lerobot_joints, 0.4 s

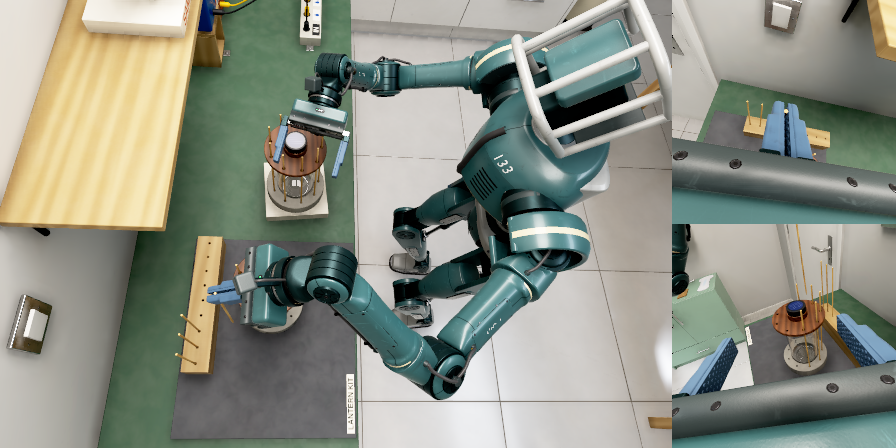R joints 60 13 -34 96 -98 65 -20, 512 72 1206, 20 94 -28, 98 -20 0, 110. L joints 88 48 -43 82 -125 86 22, 631 368 1296, 81 4 -59, 5 -100 0, 3. Torso joints 426. Base. Camera 499 523 1972, -6 -39 -92, -100 -4 9
{"right_j1.pos": 60.1, "right_j2.pos": 13.5, "right_j3.pos": -34.2, "right_j4.pos": 95.8, "right_j5.pos": -98.1, "right_j6.pos": 65.1, "right_j7.pos": -20.1, "right_grip.pos": 100, "left_j1.pos": 88.1, "left_j2.pos": 47.8, "left_j3.pos": -42.7, "left_j4.pos": 82.3, "left_j5.pos": -125.5, "left_j6.pos": 86.5, "left_j7.pos": 22.4, "left_grip.pos": 2, "t1.pos": 426.2, "forward.pos": 0.0, "left.pos": 0.0, "turn_left.pos": 0.0}

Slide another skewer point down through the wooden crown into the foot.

{"right_j1.pos": 60.1, "right_j2.pos": 13.4, "right_j3.pos": -34.2, "right_j4.pos": 95.8, "right_j5.pos": -98.1, "right_j6.pos": 65.1, "right_j7.pos": -20.1, "right_grip.pos": 100, "left_j1.pos": 92.6, "left_j2.pos": 49.8, "left_j3.pos": -41.1, "left_j4.pos": 93.3, "left_j5.pos": -122.6, "left_j6.pos": 98.6, "left_j7.pos": 30.2, "left_grip.pos": 0, "t1.pos": 426.2, "forward.pos": -0.1, "left.pos": 0.0, "turn_left.pos": 0.0}
